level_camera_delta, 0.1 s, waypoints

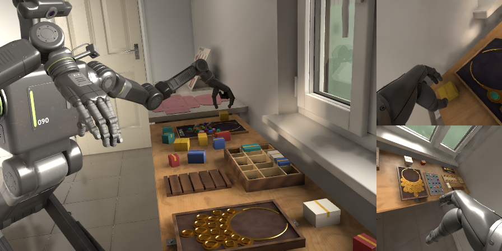R -211 209 713, 0 100 0, 79 0 -61, 96, tips 15 -12 123, 21 106 124, 4 106 125, -13 107 122, -28 104 102. L 138 395 1680, 0 100 0, -100 0 1, 47, tips 15 -16 124, 24 -77 126, 7 -77 126, -10 -40 66, -21 -39 60. Base. Camera 466, -2 28 96, 100 8 0

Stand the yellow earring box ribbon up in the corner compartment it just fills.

R500500500500500500500 L500502499500500500499t500500500i500500500m500500500r500500500l500500500 B500500499
